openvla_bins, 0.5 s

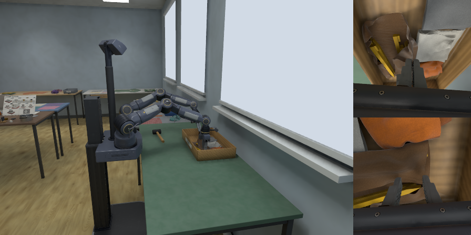R 214 235 1639, 0 97 25, 20 25 -95, 37. L 198 107 1824, 22 96 -17, 97 -19 16, 2. Base. Camera 688, 0 -97 -25

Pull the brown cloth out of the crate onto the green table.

128 138 131 128 128 128 85 128 128 128 128 128 128 4 128 128 128
